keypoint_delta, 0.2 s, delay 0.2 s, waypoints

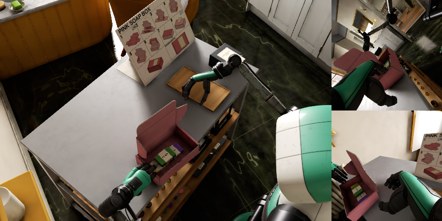R 103 1009 796, -29 71 -64, -93 -7 35, 47, tips 15 16 124, 21 77 125, 4 77 125, -12 79 121, -27 80 109. L -88 1094 479, 1 91 42, -70 31 -64, 85, tips 15 -2 124, 20 -96 127, 4 -106 125, -12 -95 121, -28 -98 106. Base. Camera 1904, -1 81 59, 100 1 0

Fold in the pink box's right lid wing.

R502512510482477481482488503t501499499i500500500m500500500r500500500l499501500 L530508502470483518459498510t500490500i501494498m500500500r500508500l500505503 B500500500
